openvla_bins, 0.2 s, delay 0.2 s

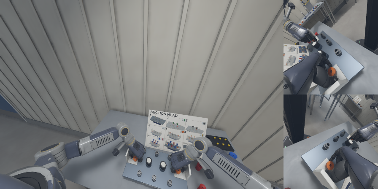R 212 442 548, 15 85 50, -99 16 1, 19, tips 16 23 124, 16 70 125, 7 45 63, -10 42 56, -22 41 51. L -40 409 603, -14 81 56, -91 -33 25, 20, tips 16 -22 124, 15 -72 126, 7 -42 69, -10 -41 60, -22 -40 54. Base. Camera 766, 0 -84 -54

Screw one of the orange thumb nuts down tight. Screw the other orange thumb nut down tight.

127 128 128 117 60 88 52 128 128 128 128 128 128 128 128 128 128 128 128 128 128 128 128 128 127 139 64 86 54 128 128 128 128 128 128 128 128 129 128 128 128 128 128 129 128 128 128
